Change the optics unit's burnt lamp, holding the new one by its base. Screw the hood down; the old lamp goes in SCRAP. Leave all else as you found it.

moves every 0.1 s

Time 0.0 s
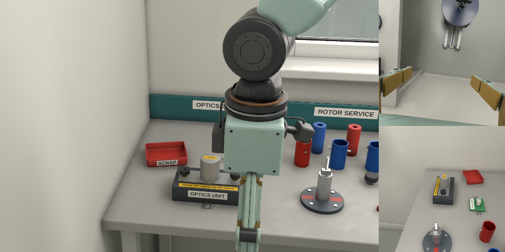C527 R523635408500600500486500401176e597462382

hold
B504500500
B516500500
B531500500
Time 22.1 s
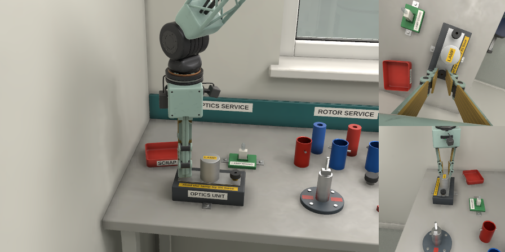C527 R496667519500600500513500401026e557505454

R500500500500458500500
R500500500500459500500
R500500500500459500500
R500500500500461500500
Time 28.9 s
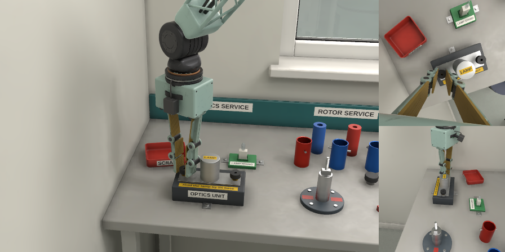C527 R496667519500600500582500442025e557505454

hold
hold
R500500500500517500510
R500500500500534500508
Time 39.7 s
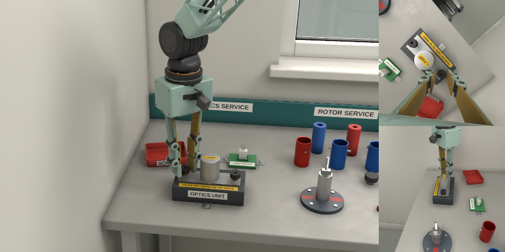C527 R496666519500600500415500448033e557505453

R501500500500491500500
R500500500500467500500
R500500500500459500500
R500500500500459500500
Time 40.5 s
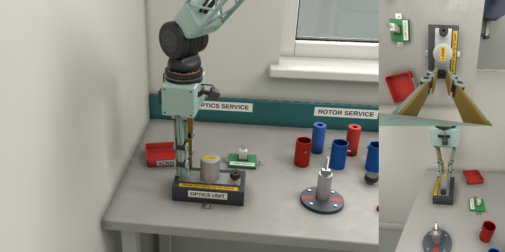C527 R496666519500600500484500401025e557505454

R500500500500459500500
R500500500500459500500
R500500500500459500500
R500500500500459500500
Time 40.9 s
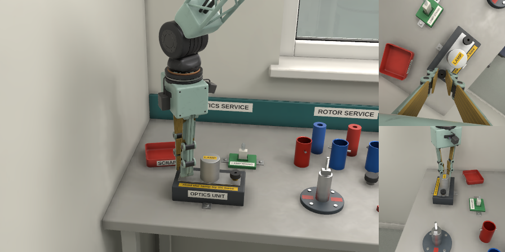C527 R496666519500600500542500409025e557505454

R500500500501459500500
R500500500501461500500
R500500500500475500500
hold
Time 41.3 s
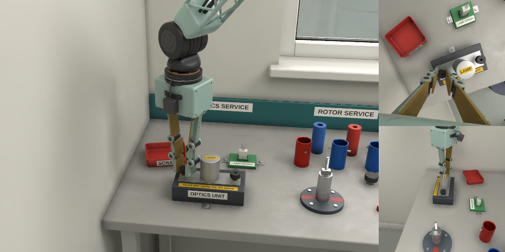C527 R496666519500600500580500441025e557505453

hold
hold
R500500500500517500510
R500500500500534500508
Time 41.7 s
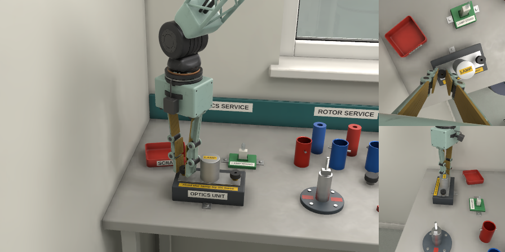C527 R496666519500600500577500436025e557505454

R500500500500541500500
R500500500500541500500
R500500500500541500500
R500500500500542500500
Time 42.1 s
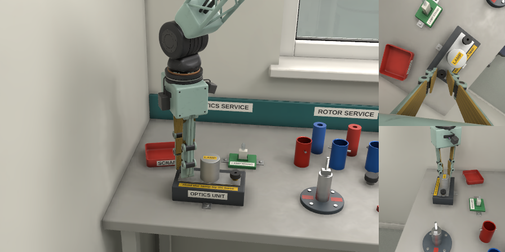C527 R496666519500600500534500406033e557505453

R500500500500542500500
R500500500500541500500
R500500500500541500500
R500500500500541500500
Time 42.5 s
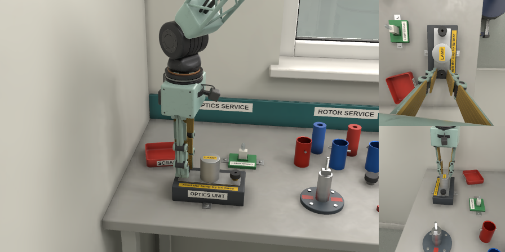C527 R496666519500600500467500406033e557505453

R500500500500541500500
R500500500500541500500
R500500500500541500500
R500500500500541500500
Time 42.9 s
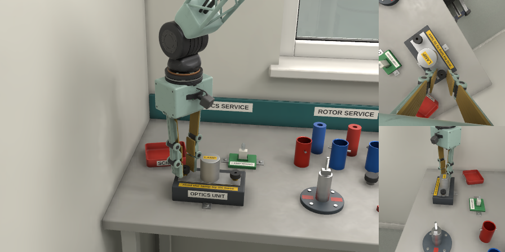C527 R496666519500600500424500435033e557505453

R500500500500523500488
R500500500500491500500
R500500500500467500500
R500500500500459500500
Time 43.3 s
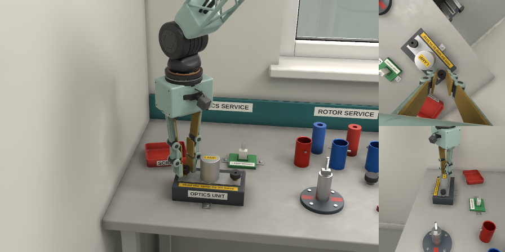C527 R496666519500600500420500441027e557504453

R500500500500458500500
R500500500500458500500
R499500500500458500493
R499500500500459500500
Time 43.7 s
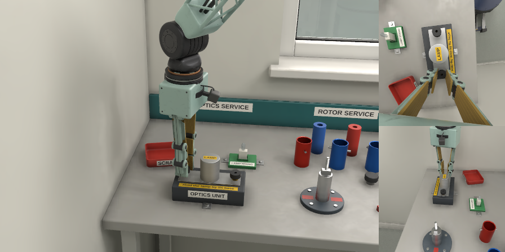C527 R496666519500600500462500408026e557505453

R499500500500459500504
R500500500500459500500
R500500500500459500500
R500500500500459500500
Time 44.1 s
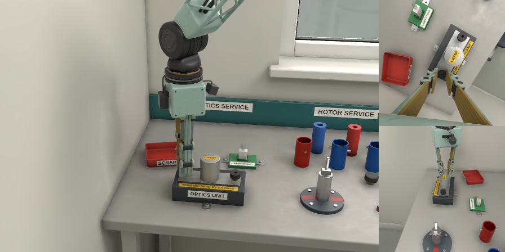C527 R496666519500600500528500404026e557505453

R500500500500458500500
R499500500500458500500
R500500500500464500510
R500500500500493500507
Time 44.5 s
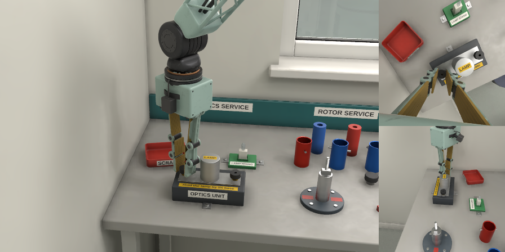C527 R496666519500600500576500435026e557505453

R500500500500523500500
R500500500500539500500
R500500500500542500500
R500500500500542500500
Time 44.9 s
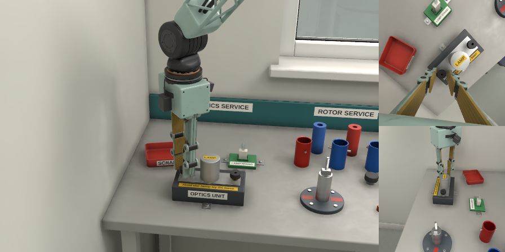C527 R496666519500600500541500409036e557505454

R500500500500541500500
R500500500500541500500
R500500500500541500500
R500500500500541500500
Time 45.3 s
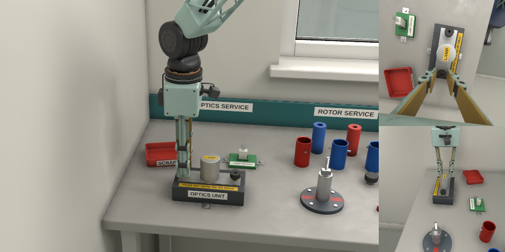C527 R496666519500600500482500402033e557505454

R500500500500541500500
R500500500500541500500
R500500500500542500500
R500500500500541500500
